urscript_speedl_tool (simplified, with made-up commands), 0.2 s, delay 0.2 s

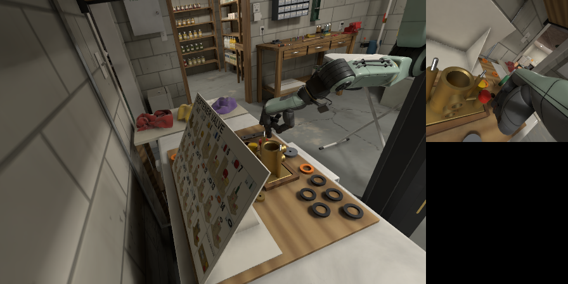R 159 380 593, -19 98 9, -90 -21 39, 0, tips 27 53 97, 23 57 149, 8 52 90, -13 48 80. Base. Camera 476, -7 55 83, 99 13 0

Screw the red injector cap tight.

speedl(in_tool([0.057, 0.033, -0.036, 0.37, -0.05, 0.53]), a=5)
rq_move(255)
set_thumb([0.000, 0.000, 0.000])
set_index([0.000, 0.000, 0.000])
set_middle([0.000, 0.000, 0.000])
set_ring([0.000, 0.000, 0.000])
set_base([0.000, 0.000, 0.00])
